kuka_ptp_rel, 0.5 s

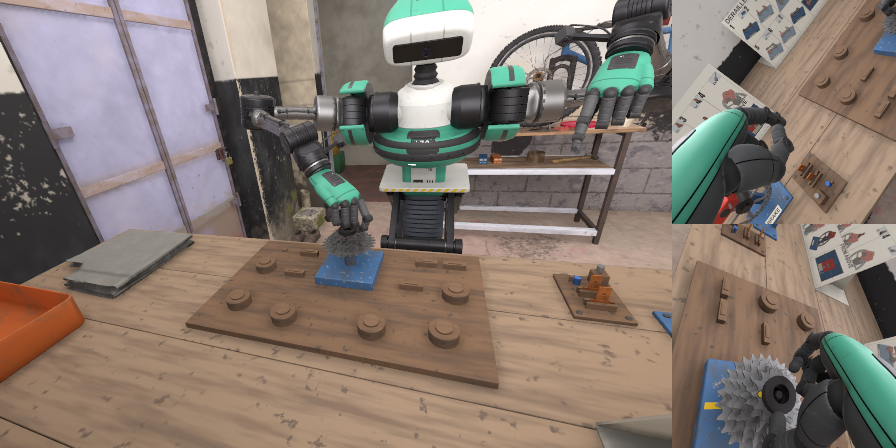R joints 117 61 -110 112 108 -48 -18, 486 -136 122, 0 -1 -100, 46 89 -1, 29, tips 16 16 107, 16 78 107, 6 43 74, -10 40 66, -21 39 59. L joints 102 94 -61 127 104 -79 12, 395 300 281, 0 -1 -100, -91 42 0, 0, tips 33 -78 94, 29 -110 122, 6 -40 64, -10 -38 59, -22 -37 54. Torso joints 215. Base. Camera 1054 43 421, -85 -31 -43, -29 95 -10

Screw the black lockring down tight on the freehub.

R: PTP_REL {A1 -12.03, A2 -16.24, A3 12.87, A4 -25.14, A5 18.15, A6 -34.96, A7 -60.52}
R: GRIP(30.0)
L: PTP_REL {A1 0.07, A2 0.03, A3 0.02, A4 0.06, A5 0.03, A6 -0.04, A7 0.04}
